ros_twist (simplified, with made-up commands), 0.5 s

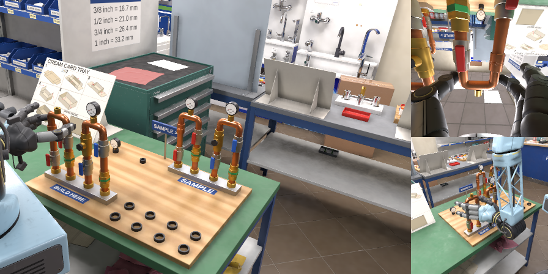R 408 491 234, 95 30 2, -30 95 1, 85, tips 0 -57 176, 30 95 176, 0 51 178, -30 94 176. Base. Camera -1 -558 718, 65 63 -42, 72 -69 9

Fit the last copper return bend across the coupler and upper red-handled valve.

twist: {linear: {x: -0.001, y: 0.001, z: -0.019}, angular: {x: 0.00, y: 0.00, z: 0.00}}
gripper: {position: 0.070}
thumb: {thumb_x: 0.000, thumb_y: 0.000, thumb_z: 0.000}
index: {index_x: 0.000, index_y: 0.000, index_z: 0.000}
middle: {middle_x: 0.000, middle_y: 0.000, middle_z: 0.000}
ring: {ring_x: 0.000, ring_y: 0.000, ring_z: 0.000}
cmd_vel: {linear: {x: 0.000, y: 0.000}, angular: {z: 0.000}}
